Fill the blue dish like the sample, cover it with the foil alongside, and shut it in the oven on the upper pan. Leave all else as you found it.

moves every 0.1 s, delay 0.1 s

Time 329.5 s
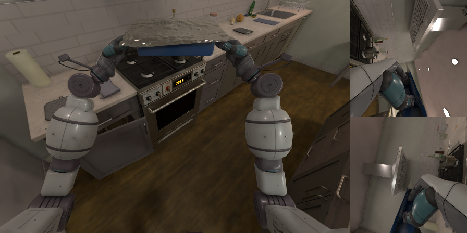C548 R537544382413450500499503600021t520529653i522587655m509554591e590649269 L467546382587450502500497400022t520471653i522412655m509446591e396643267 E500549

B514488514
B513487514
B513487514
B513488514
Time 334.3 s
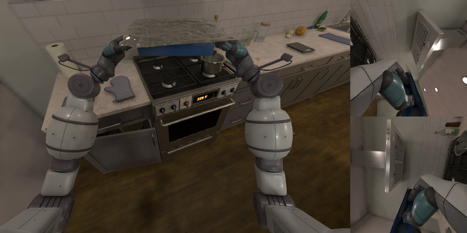C548 R537544382413450500499503600021t520529653i522587655m509554591e590649270 L467546382587450502500497400022t520471653i522412655m509446591e397643267 E500549

B503497502
B503497503
B504497504
B504497505
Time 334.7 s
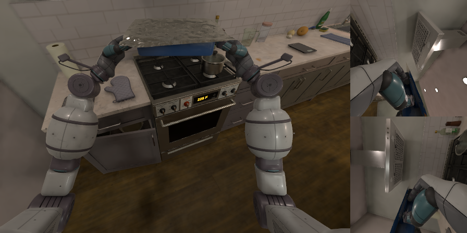C548 R537544382413450500499503600021t520529653i522587655m509554591e590649270 L467546382587450502500497400022t520471653i522412655m509446591e397643267 E500549

B505496505
B505495505
B505495505
B505495506
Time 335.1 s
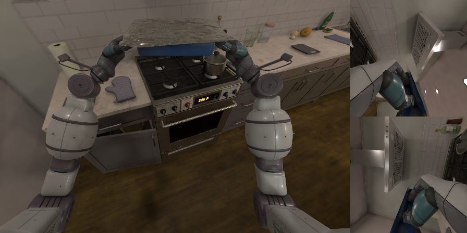C548 R537544382413450500499503600021t520529653i522587655m509554591e590649269 L467546382587450502500497400022t520471653i522412655m509446591e397643267 E500549

B506494507
B507494507
B507494507
B507494507
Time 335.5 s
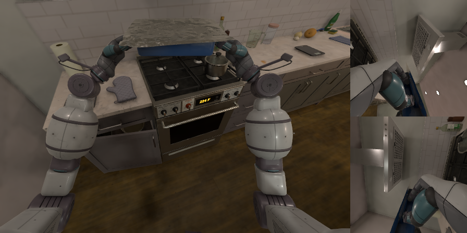C548 R537544382413450500499503600021t520529653i522587655m509554591e590649269 L467546382587450502500497400022t520471653i522412655m509446591e396643267 E500549

B507493507
B507493508
B508493508
B508493508
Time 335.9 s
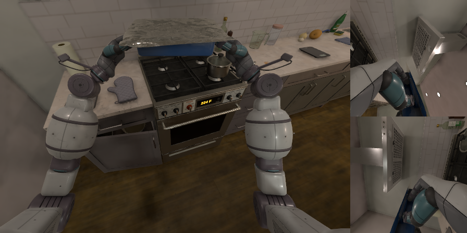C548 R537544382413450500499503600021t520529653i522587655m509554591e590649269 L467546382587450502500497400022t520471653i522412655m509446591e396643267 E500549

B508492508
B508492509
B509492509
B509493509
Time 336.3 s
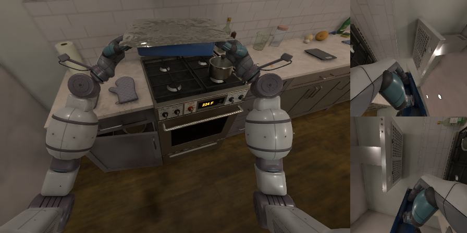C548 R537544382413450500499503600021t520529653i522587655m509554591e590649270 L467546382587450502500497400022t520471653i522412655m509446591e396643267 E500549

B508493509
B508492509
B508492508
B509492508
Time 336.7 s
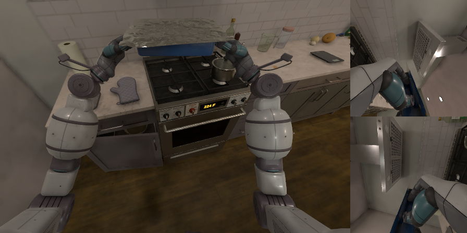C548 R537544382413450500499503600021t520529653i522587655m509554591e590649270 L467546382587450502500497400022t520471653i522412655m509446591e397643267 E500549

B509493509
B508493509
B508493508
B508492508
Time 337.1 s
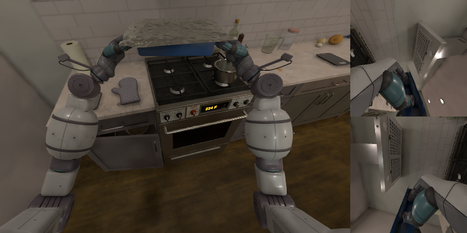C548 R537545382413450501499503600021t520529653i522587655m509554591e590649269 L467546382587450502500496400022t520471653i522412655m509446591e396643266 E500549

B508493508
B507493508
B507493507
B507493507
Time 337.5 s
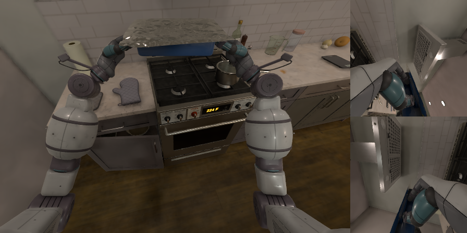C548 R537544382413450501499503600021t520529653i522587655m509554591e589649269 L467546382587450502500496400022t520471653i522412655m509446591e396643267 E500549

B507494507
B506495507
B506495507
B506495506
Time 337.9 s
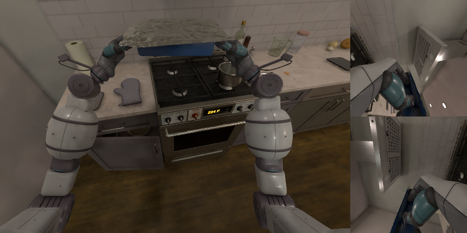C548 R537544382413450501499503600021t520529653i522587655m509554591e590649269 L467546382587450502500496400022t520471653i522412655m509446591e396643267 E500549

B505495505
B505495505
B505496505
B504496504
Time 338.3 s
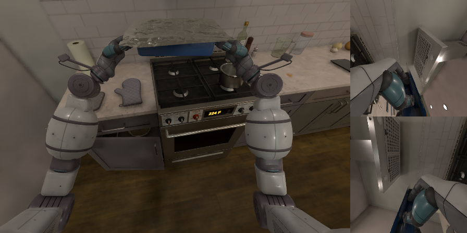C548 R537544382413450500499503600021t520529653i522587655m509554591e590649269 L467546382587450502500497400022t520471653i522412655m509446591e396643267 E500549

B503497504
B503497503
B503497503
B502498502
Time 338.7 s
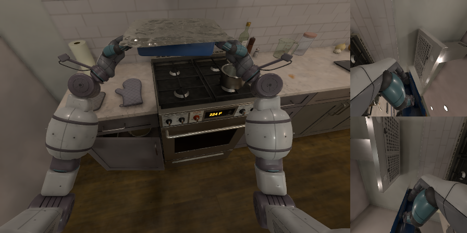C548 R537544382413450500499503600021t520529653i522587655m509554591e590649270 L467546382587450502500497400022t520471653i522412655m509446591e397643267 E500549

B502499502
B501499501
hold
hold
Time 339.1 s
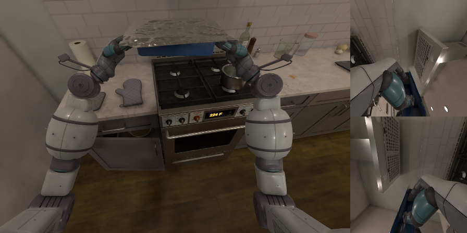C548 R537544382413450501499503600021t520529653i522587655m509554591e590649270 L467546382587450502500496400022t520471653i522412655m509446591e397643267 E500549

hold
hold
hold
R499499499 L500498499
R499498499499500500500 L501498499499500500500
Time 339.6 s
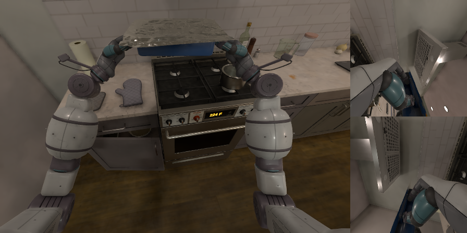C548 R537544382413450501499503600021t520529653i522587655m509554591e590649270 L467546382587450502500497400022t520471653i522412655m509446591e397643267 E500549

R499497499 L502497499
L502497499499500499500
hold
hold
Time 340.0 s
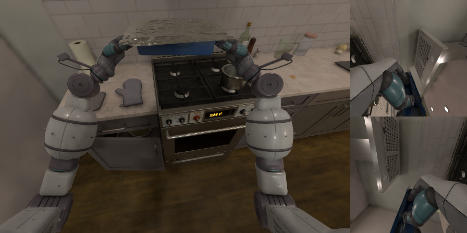C548 R537544382413450501499504600021t520529653i522587655m509554591e590649270 L467546382586450503500495400022t520471653i522412655m509446591e396642267 E500549

hold
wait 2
B500499500
B499498501
R499498499 B499497501
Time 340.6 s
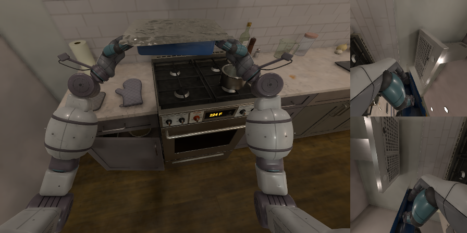C548 R537544382413450501499504600021t520529653i522587655m509554591e591649270 L467546382586449503500495400022t520471653i522412655m509446591e396642267 E500549

B499497501
B499496501
L501498499 B499495501
B499495501
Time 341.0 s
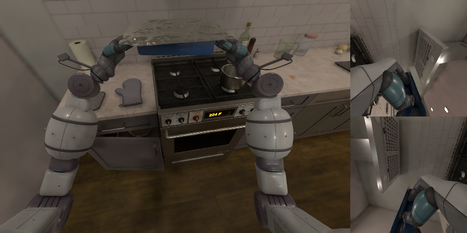C548 R537544382413450501499504600021t520529653i522587655m509554591e591649270 L467546382586449503500495400022t520471653i522412655m509446591e396642267 E500549

B498494502
B498493502
B498492502
B498492502
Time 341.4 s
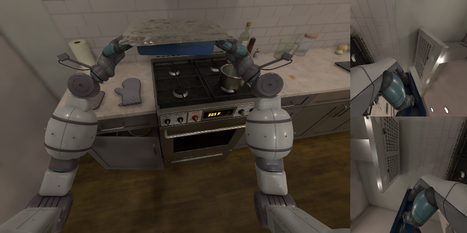C548 R537544382413450501499504600021t520529653i522587655m509554591e590649270 L467546382586449503500495400022t520471653i522412655m509446591e395642267 E500549

B497492503
B497491503
B497490503
B497489503
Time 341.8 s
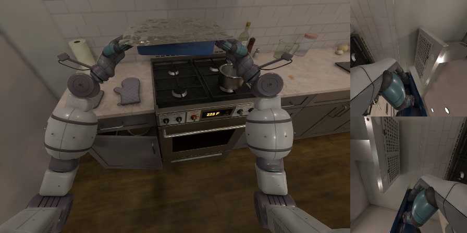C548 R537544382413450501499504600021t520529653i522587655m509554591e590649270 L467546382586449503500495400022t520471653i522412655m509446591e395642267 E500549

B497489503
B497488503
B496488504
B496487504
